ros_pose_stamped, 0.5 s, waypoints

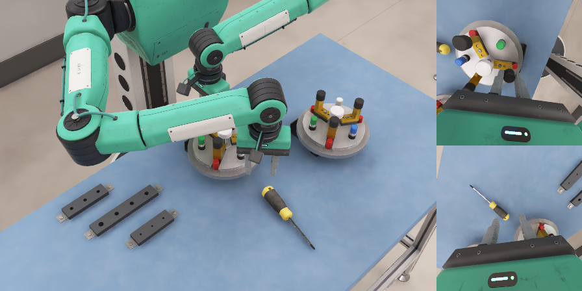R 633 -182 198, 0 0 -100, -71 -71 0, 44. L 381 -121 151, 0 0 -100, -100 0 0, 24. Base. Camera 1135 -741 1116, -50 43 -75, 66 75 0
right_pose: {position: {x: 0.6328, y: -0.1821, z: 0.1981}, orientation: {x: 0.924, y: -0.382, z: 0.002, w: 0.001}}
right_gripper: {position: 0.0440}
left_pose: {position: {x: 0.3813, y: -0.1215, z: 0.1514}, orientation: {x: -0.707, y: 0.707, z: 0.000, w: 0.001}}
left_gripper: {position: 0.0237}
base: {forward: 0.0000, left: 0.0000, turn_left: 0.000}

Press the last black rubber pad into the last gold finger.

right_pose: {position: {x: 0.6338, y: -0.1825, z: 0.1977}, orientation: {x: 0.924, y: -0.382, z: 0.002, w: 0.001}}
left_pose: {position: {x: 0.3822, y: -0.1222, z: 0.1506}, orientation: {x: -0.707, y: 0.707, z: 0.003, w: 0.001}}
left_gripper: {position: 0.0381}
base: {forward: 0.0001, left: -0.0002, turn_left: 0.000}
